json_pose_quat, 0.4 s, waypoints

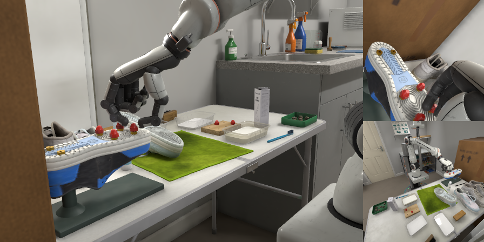R 500 269 864, 10 5 -99, 85 51 11, 9, tips 24 45 154, 25 88 157, 9 61 105, -14 57 94, -30 55 85. Base. Camera -112 767 1072, 66 -71 -24, -74 -67 -3
{"arm": {"position": [0.500, 0.269, 0.864], "rotation": [0.032, 0.492, 0.869, 0.046], "gripper": 0.009, "thumb": [0.024, 0.045, 0.154], "index": [0.025, 0.088, 0.157], "middle": [0.009, 0.061, 0.105], "ring": [-0.014, 0.057, 0.094], "little": [-0.030, 0.055, 0.085]}, "base": [0.000, 0.000, 0.000]}

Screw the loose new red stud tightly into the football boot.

{"arm": {"position": [0.501, 0.271, 0.864], "rotation": [0.019, 0.296, 0.953, 0.055], "index": [0.025, 0.087, 0.157], "middle": [0.008, 0.062, 0.105]}}
